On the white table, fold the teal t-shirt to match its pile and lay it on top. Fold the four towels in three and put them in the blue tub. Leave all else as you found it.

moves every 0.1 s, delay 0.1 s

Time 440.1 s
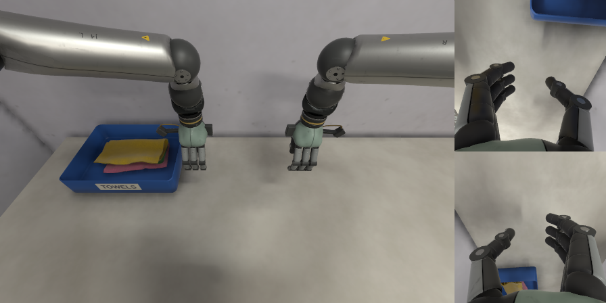C548 R558613349500600500499500400053t500464645i523534647m500534647r477534647e615520303 L481613350500600500501500600053t500536645i523465647m500466647r477466647e423518315 E500548

B498428499
B498428499
B498427499
B498426499
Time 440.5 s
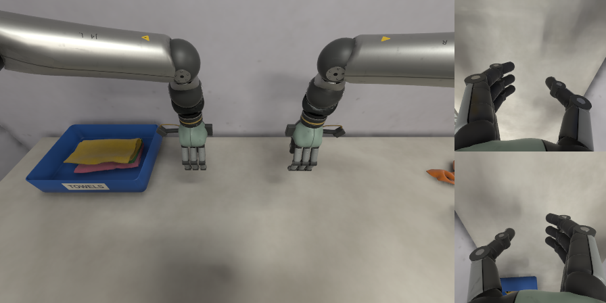C548 R558613349500600500499500400053t500464645i523534647m500534647r477534647e615520302 L481613350500600500501500600053t500536645i523465647m500466647r477466647e423518315 E500548

B498425500
B499425500
B499425499
B498426499
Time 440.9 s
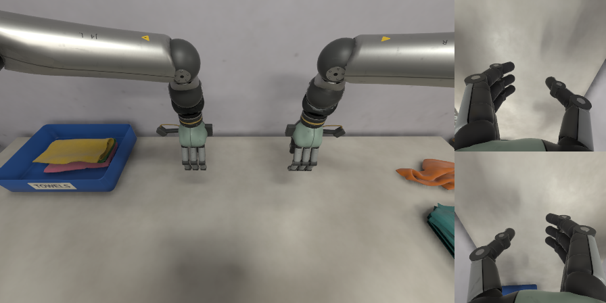C548 R558613350500600500499500400053t500464645i523534647m500534647r477534647e616520303 L481613351500600500501500600053t500536645i523465647m500466647r477466647e423518315 E500548

B498427499
B498426499
B499427500
B498427500
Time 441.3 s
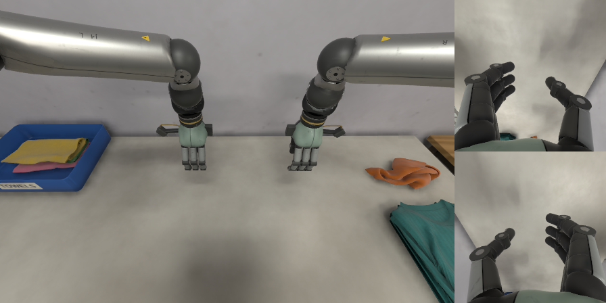C548 R558613349500600500499500400053t500464645i523534647m500534647r477534647e615520303 L481613350500600500501500600053t500536645i523465647m500466647r477466647e423518315 E500548

B498428499
B498430499
B499431500
B499432500
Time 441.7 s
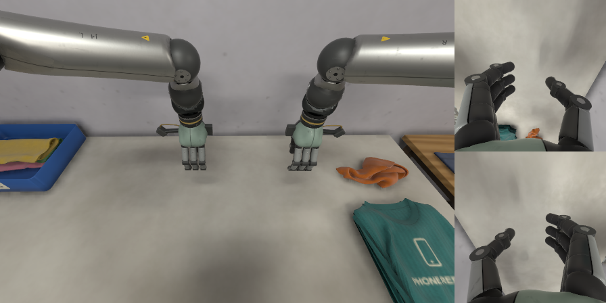C548 R558613349500600500499500400053t500464645i523534647m500534647r477534647e615520303 L480613351500600500501500600053t500536645i523465647m500466647r477466647e422518315 E500548

B498433499
B498436499
B499437499
B499439500
